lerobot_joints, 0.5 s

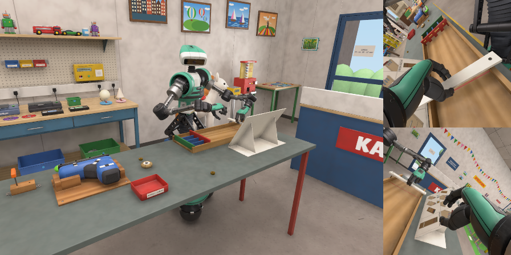R joints -18 54 38 105 123 -71 -62, 401 -370 243, 35 47 -81, 47 66 59, 33, tips 15 23 124, 24 71 125, 6 71 125, -10 40 66, -21 39 60. L joints 55 21 -52 78 87 -93 -76, 450 29 91, -1 1 -100, 51 86 0, 25, tips 15 -26 124, 23 -66 125, 6 -67 125, -10 -43 55, -22 -42 50. Torso joints 338. Base. Camera 821 -1883 697, -37 87 -33, 92 39 2
{"right_j1.pos": -18.1, "right_j2.pos": 53.9, "right_j3.pos": 38.2, "right_j4.pos": 105.1, "right_j5.pos": 122.8, "right_j6.pos": -71.4, "right_j7.pos": -62.5, "right_grip.pos": 35, "right_thumb_x.pos": 15.1, "right_thumb_y.pos": 22.7, "right_thumb_z.pos": 124.2, "right_index_x.pos": 23.5, "right_index_y.pos": 70.9, "right_index_z.pos": 125.2, "right_middle_x.pos": 6.2, "right_middle_y.pos": 71.2, "right_middle_z.pos": 124.9, "right_ring_x.pos": -10.0, "right_ring_y.pos": 40.0, "right_ring_z.pos": 66.3, "right_little_x.pos": -21.2, "right_little_y.pos": 38.8, "right_little_z.pos": 59.6, "left_j1.pos": 55.0, "left_j2.pos": 21.4, "left_j3.pos": -52.4, "left_j4.pos": 77.8, "left_j5.pos": 87.5, "left_j6.pos": -92.9, "left_j7.pos": -75.5, "left_grip.pos": 26, "left_thumb_x.pos": 14.7, "left_thumb_y.pos": -26.3, "left_thumb_z.pos": 124.2, "left_index_x.pos": 22.8, "left_index_y.pos": -66.3, "left_index_z.pos": 125.0, "left_middle_x.pos": 6.3, "left_middle_y.pos": -66.7, "left_middle_z.pos": 124.7, "left_ring_x.pos": -10.2, "left_ring_y.pos": -42.8, "left_ring_z.pos": 55.4, "left_little_x.pos": -22.0, "left_little_y.pos": -42.3, "left_little_z.pos": 50.5, "t1.pos": 337.8, "forward.pos": 0.0, "left.pos": 0.0, "turn_left.pos": 0.0}

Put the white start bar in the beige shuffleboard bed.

{"right_j1.pos": -18.1, "right_j2.pos": 53.9, "right_j3.pos": 38.2, "right_j4.pos": 105.1, "right_j5.pos": 122.8, "right_j6.pos": -71.4, "right_j7.pos": -62.5, "right_grip.pos": 35, "right_thumb_x.pos": 15.0, "right_thumb_y.pos": 22.8, "right_thumb_z.pos": 124.2, "right_index_x.pos": 23.5, "right_index_y.pos": 70.9, "right_index_z.pos": 125.1, "right_middle_x.pos": 6.1, "right_middle_y.pos": 71.4, "right_middle_z.pos": 124.9, "right_ring_x.pos": -10.1, "right_ring_y.pos": 40.4, "right_ring_z.pos": 65.4, "right_little_x.pos": -21.4, "right_little_y.pos": 39.3, "right_little_z.pos": 59.2, "left_j1.pos": 54.2, "left_j2.pos": 21.2, "left_j3.pos": -52.7, "left_j4.pos": 76.9, "left_j5.pos": 86.7, "left_j6.pos": -91.8, "left_j7.pos": -76.4, "left_grip.pos": 11, "left_thumb_x.pos": 15.7, "left_thumb_y.pos": -40.5, "left_thumb_z.pos": 120.8, "left_index_x.pos": 22.0, "left_index_y.pos": -58.4, "left_index_z.pos": 123.0, "left_middle_x.pos": 5.6, "left_middle_y.pos": -61.0, "left_middle_z.pos": 122.9, "left_ring_x.pos": -10.5, "left_ring_y.pos": -42.2, "left_ring_z.pos": 55.8, "left_little_x.pos": -21.5, "left_little_y.pos": -42.3, "left_little_z.pos": 50.4, "t1.pos": 337.8, "forward.pos": 0.1, "left.pos": 0.2, "turn_left.pos": 0.0}
